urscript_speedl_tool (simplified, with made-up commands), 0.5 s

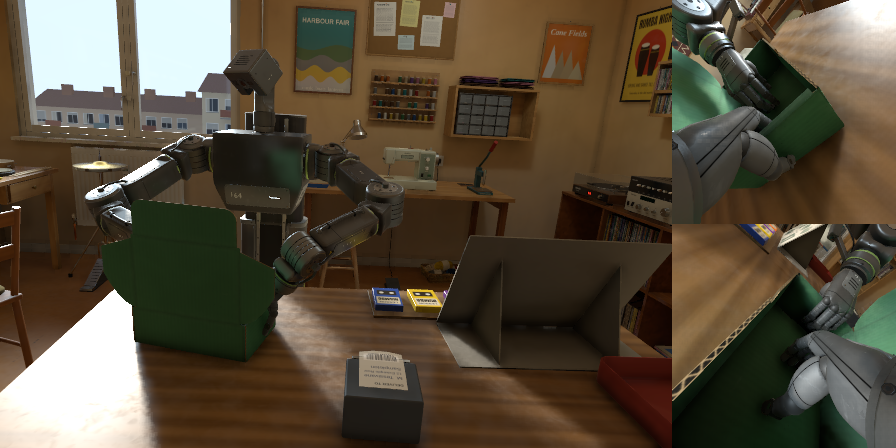R -277 479 919, 1 100 0, 96 -1 -29, 58, tips 11 3 104, 17 73 105, 3 74 105, -11 77 102, -23 78 91. L -133 467 877, 5 100 -6, 98 -6 -17, 5, tips 12 -31 102, 17 -47 103, 4 -49 103, -10 -51 103, -23 -51 92. Base. Camera 494, 1 25 97, 100 -6 0

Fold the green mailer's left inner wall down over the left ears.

right: speedl(in_tool([0.000, 0.000, 0.000, 0.00, 0.00, 0.00]), a=5)
right: rq_move(70)
right: set_thumb([0.000, 0.000, 0.000])
right: set_index([0.000, 0.000, 0.000])
right: set_middle([0.000, 0.000, 0.000])
right: set_ring([0.000, 0.000, 0.000])
right: set_little([0.000, 0.000, 0.000])
left: speedl(in_tool([0.000, 0.006, -0.009, 0.31, -0.01, 0.00]), a=5)
left: rq_move(255)
left: set_thumb([0.000, 0.000, 0.000])
left: set_index([0.000, 0.004, -0.001])
left: set_middle([0.000, 0.005, 0.000])
left: set_ring([0.000, 0.004, -0.002])
left: set_little([0.001, 0.005, -0.001])
set_base([0.000, 0.000, 0.000])
